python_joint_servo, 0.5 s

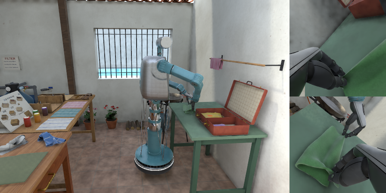R joints 75 34 -120 94 67 -16 1, 399 -87 50, 0 0 -100, 32 95 0, 0, tips 18 37 125, 21 53 126, 7 51 126. L joints 30 35 -66 103 1 -57 60, 438 118 50, 10 -2 -99, -97 22 -10, 0, tips 16 -37 126, 22 -52 126, 5 -51 126. Torso joints 401. Base. Camera -273 -1755 682, 9 96 -27, 100 -9 0
right.servo_j([1.308, 0.587, -2.089, 1.634, 1.167, -0.275, 0.019])
right.gripper.move(0.000)
right.move_thumb(0.018, 0.037, 0.125)
right.move_index(0.021, 0.053, 0.126)
right.move_middle(0.007, 0.051, 0.126)
left.servo_j([0.519, 0.603, -1.156, 1.793, 0.023, -0.991, 1.053])
left.gripper.move(0.000)
left.move_thumb(0.016, -0.037, 0.126)
left.move_index(0.022, -0.052, 0.126)
left.move_middle(0.005, -0.051, 0.126)
torso.move(0.401)
base.move(0.000, 0.000, 0.000)

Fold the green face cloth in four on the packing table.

right.servo_j([1.242, 0.596, -2.043, 1.639, 1.065, -0.296, 0.071])
right.move_thumb(0.018, 0.070, 0.111)
right.move_index(0.020, 0.034, 0.117)
right.move_middle(0.005, 0.039, 0.120)
left.servo_j([0.482, 0.610, -1.159, 1.795, -0.018, -0.973, 1.074])
left.move_thumb(0.019, -0.070, 0.111)
left.move_index(0.019, -0.032, 0.116)
left.move_middle(0.005, -0.041, 0.120)
